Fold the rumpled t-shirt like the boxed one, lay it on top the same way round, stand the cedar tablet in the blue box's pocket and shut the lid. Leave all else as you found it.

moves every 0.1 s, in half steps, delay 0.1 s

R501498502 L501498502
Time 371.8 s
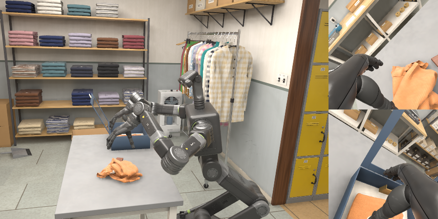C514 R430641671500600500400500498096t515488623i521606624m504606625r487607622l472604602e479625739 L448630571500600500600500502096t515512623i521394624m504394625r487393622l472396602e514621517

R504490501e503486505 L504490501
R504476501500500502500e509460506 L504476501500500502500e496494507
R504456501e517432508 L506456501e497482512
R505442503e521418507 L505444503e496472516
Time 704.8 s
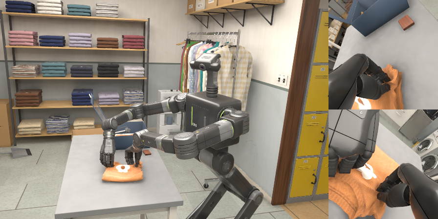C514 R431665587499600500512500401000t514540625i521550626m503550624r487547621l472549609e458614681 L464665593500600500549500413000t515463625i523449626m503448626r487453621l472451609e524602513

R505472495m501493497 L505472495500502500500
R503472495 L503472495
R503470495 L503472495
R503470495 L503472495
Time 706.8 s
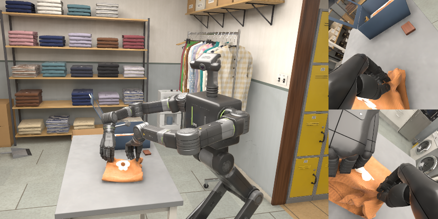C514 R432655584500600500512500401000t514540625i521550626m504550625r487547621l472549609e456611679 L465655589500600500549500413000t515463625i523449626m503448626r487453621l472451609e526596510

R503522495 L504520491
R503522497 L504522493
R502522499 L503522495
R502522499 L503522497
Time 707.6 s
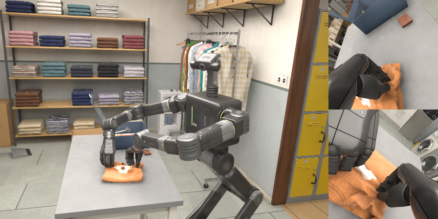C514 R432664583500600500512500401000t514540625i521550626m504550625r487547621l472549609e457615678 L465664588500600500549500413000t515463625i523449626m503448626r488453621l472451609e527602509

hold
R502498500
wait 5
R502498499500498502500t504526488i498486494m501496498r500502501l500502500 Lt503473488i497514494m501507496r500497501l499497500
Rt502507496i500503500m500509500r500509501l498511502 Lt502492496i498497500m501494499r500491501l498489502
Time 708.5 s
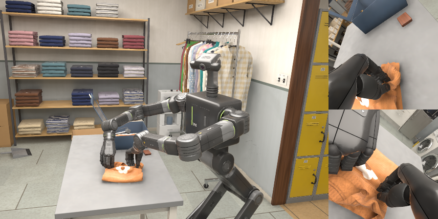C514 R432665584500600500512500401000t514540625i521550626m504550625r487547621l472549609e457615678 L465665587500600500549500413000t515463625i523449626m503448626r488453621l472451609e527603509

Rt502484500i502521501m500520501r498526501l498523501 Lt501514499i499480500m501484499r499474501l498477501
Rt503475500i503525500m500523500r499527500l500524500 Lt500523500i500475500m501480500r499472500l500476500
Rt502473500i502520499r501519499 Lt500527500i499477498m500484499r500480499l501484499
Rt500486500i500512499m500511500r502510499l501509499 Lt500514501i499488499m500488500r501490499l501490499
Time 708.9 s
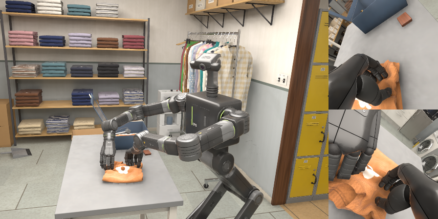C514 R432666583500600500512500401032t515523625i521571626m504571625r486573622l471573610e457615678 L465665587500600500549500413033t515477624i522428626m504430626r487427622l471427610e527603509

Rt500496500l502506499 Lt500504500i499496499l502494499
Rr500502500l501504499
Ri500502500 Li500501500m500499500
hold
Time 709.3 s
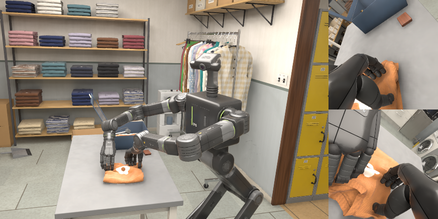C514 R432666583500600500512500401048t515515624i521578625m504578625r487579622l472581609e457615678 L465665587500600500549500413048t515485624i521422625m504422625r488421622l473419609e527603509

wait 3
R502496500
R502490500e498490501 L502492500
R502484499 L502486500
R502478499 L502480500
R504478499i500499500 L504478499
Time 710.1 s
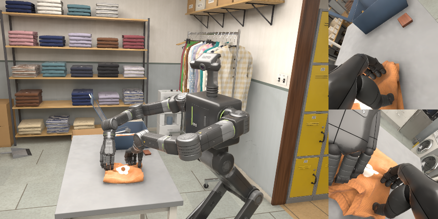C514 R432664584500600500512500401048t515515625i521579625m504578625r487579622l472581609e457614678 L465664588500600500549500413048t515485624i521422625m504422625r488421622l473419609e527602509

R502474499 L504476499
R504474499 L502474499
R504476499 L502476500
R504482501 L502480500
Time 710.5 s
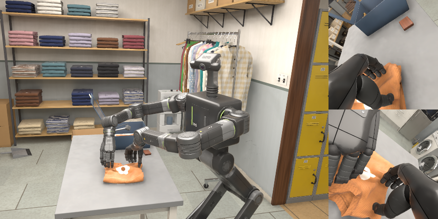C514 R432660583500600500512500401048t515515625i521578625m504578625r487579622l472581609e456612678 L465659587500600500549500413048t515485624i521422625m504422625r488421622l473419609e527600509

R502488500
L502494499
hold
hold
R501498506498500500500 L502498509500506500500t500504500i500496500m500496500r500496500l500496500
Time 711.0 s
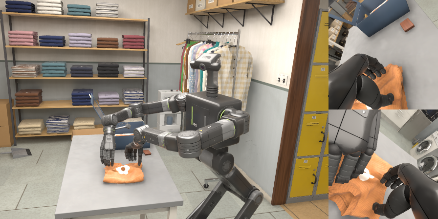C514 R432658584500600500512500401048t515515625i521578625m504578625r487579622l472581609e456612678 L465658587500600500549500413048t515485624i521422625m504422625r488421622l473419609e527599508

R498498516496500499500 L502498519498510500500
R496500526494500499500 L502500527496514499500
R497500528492500498500 L502500527494516499500e479494528
R498502526492500498500 L502500527494516499500i500499500
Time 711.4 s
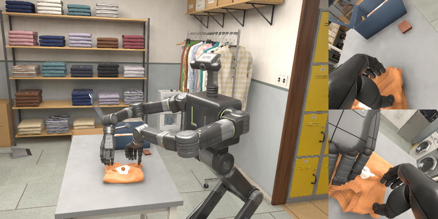C514 R432658586500600498512498401048t515515625i521578625m504578625r487579622l472581609e457612681 L465658590501600499545499410055t515488624i521419625m504418625r488417622l473416609e525599511

R498504524492500498500 L502502525494518499500
R499508520492500498500 L501504521494518499500
R498506516490500498500 L502504519494518499500
R500508508492500498500 L502504517495518497500
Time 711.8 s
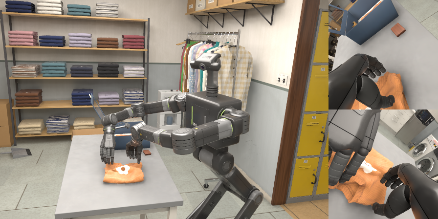C514 R431659591502600492512492401048t515515625i521578625m504578625r487579622l472581609e459613686 L465659595502600495534494406056t515489624i521418625m504418625r488417622l473415609e521599516

R501510504 L503508513497518497500
R502514500 L502510507496516499500
R502516500 L504514501
R502518499 L502518500498504500500
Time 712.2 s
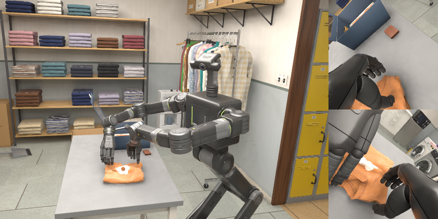C514 R430662592503599489512489401048t515515625i521578625m504578625r487579622l472581609e461614688 L465660598503600491522491403056t515489624i521418625m504418625r488417622l473415609e519601521

R502520499 L502526499
R502520499 L502528499
R504518499 L502526499
R504510499 L502516500
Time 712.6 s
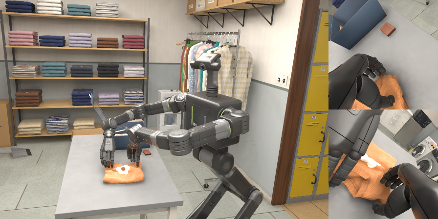C514 R430666592503599489512489401048t515515625i521578625m504578625r487579622l472581609e461616688 L465665598503599490521490403056t515489624i521418625m504418625r488417622l473415609e519603522

hold
hold
hold
R502500500 L502500499
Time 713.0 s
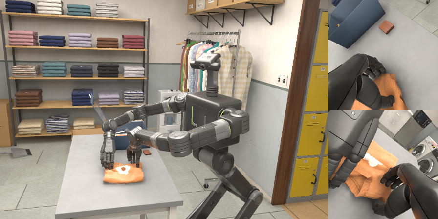C514 R431667592503599489512489401048t515515625i521578625m504578625r487579622l472581609e461617688 L465667598503599490521490403056t515489624i521418625m504418625r488417622l473415609e519605523

R502502499 L502502499
R502504499 L502504499
R502506499 L502504499
R502506499 L502504499
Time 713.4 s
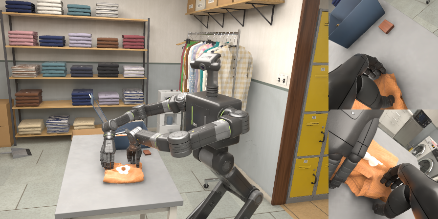C514 R431668592503599489512489401048t515515625i521578625m504578625r487579622l472581609e461617687 L465668598503600490521490403056t515489624i521418625m504418625r488417622l473415609e519605523

R502506499500500500500 L502504499m500499500
Lt500499500
Ri500501500 L502504499
R502504500m501500500 Lt500499501
Ri501501500 Lm500498501
Rt499501500 L503504497
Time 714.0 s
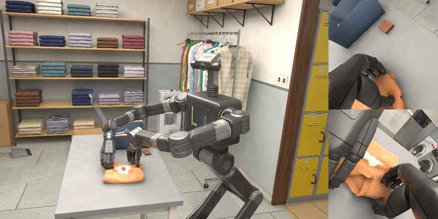C514 R430668592503599489512489401048t515515624i521578625m504578625r487579622l472581609e461617687 L465668598502600491521490403056t515489625i521418625m504419625r488417622l473415609e519605523

Rm500501501
Li500501501m500499501r500502500l500501500
Lt501494499i500504500m500502500r500506500l500506500
Lt501487499i500508500m500503500
Ri500500501 Lt501484498i500509499m500505500r500505500l500505500
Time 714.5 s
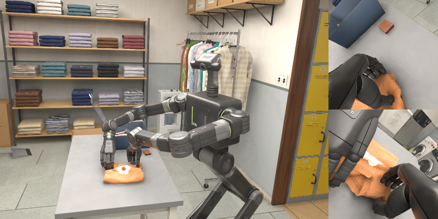C514 R430668592503599489512488401048t515515624i522578625m504578626r487579622l472581609e461617687 L465668598502600491521490403052t515487625i521420625m504419625r488421622l473419609e519605523

Lt501489498m500505500r500505500l500505500
Rm499501500 L502504499500500500500t500494499i500504499m500506500r500507500l500506500
Ri499501500 Li500503500m500505500r500507500l500506500
Rt498501500 Lt500499500i500502500l500505500
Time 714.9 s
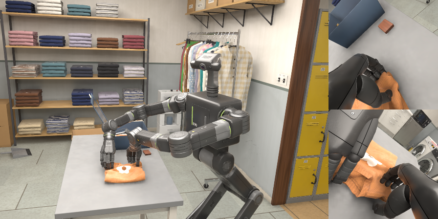C514 R430668592503599489512488401048t515515624i521578626m504578626r487579622l472581609e461617687 L465668597502600490521490403036t515477623i521428625m504425624r488428622l473426609e519605523

Lt500500501r500503500
Lr500502500l500502500
R502504499t499505500i500495500m500495500r500495500l500495500 Lt500497500i500502500m500502500r500502500l500502500
R503504497498500500500t500505500i500494500l500494500 L503504495498500500500t501496499r500502500
R503504495t500505500i500493500m500495500r500495500l500494500 L504504493494500499500t500497499m500502500l500502500
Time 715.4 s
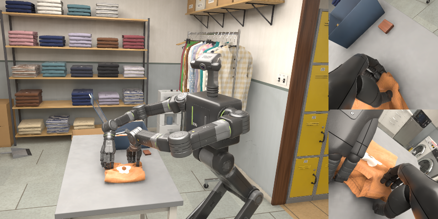C514 R431668592503599489512488401047t515516624i521578626m504578625r487578622l472579609e461617687 L465668598502600490521490403034t515478624i521430625m504428624r488432622l473430609e519605523

R501504494496500499500t501505500i500495500m500495500r500495500l500496500 L504502493494500499500t500499500r500502500
R503504495496500499500m500495500 L504502493494500499500m500501501
R503504495496500499500i500496499m500499500r500496500l500496500 L504502491494500499500t500502501
R504504493t501514497i500490498m501496499r500494500l500494500 L504502491494500499500l500501500
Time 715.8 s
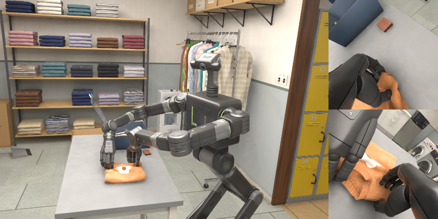C514 R431668591503599486512486402036t515521625i521571626m504572625r487571622l472573609e462618687 L465668597503599487521487403030t515476624i521431625m504430624r488434622l472432609e518604523

R503502495498500500500t502524493i500485496m501494498r500494500l500494500 Lt500501500r500501500
Rt502521494m500494498r500495500 L503504495496500499500l500502500
R502500500t500507498i500493498m500496499r500496500l501496500 Ll500501500
Rt499497502i500497500m500499501r500496500l501496500
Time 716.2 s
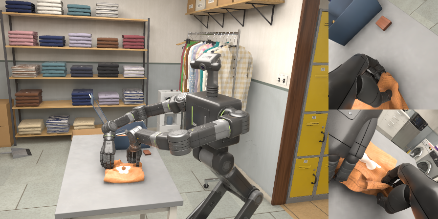C514 R431668590504599485512484402009t517539620i521561624m504566624r487564622l472567609e462618687 L466668596504599485521484403031t515477624i521431625m504431625r488435622l472433609e518603523

Rt499494502i500498500 Lm500500501
Rt499494502i500499501r500498500l500498500
Rr500498500l500498500
Rt500497502
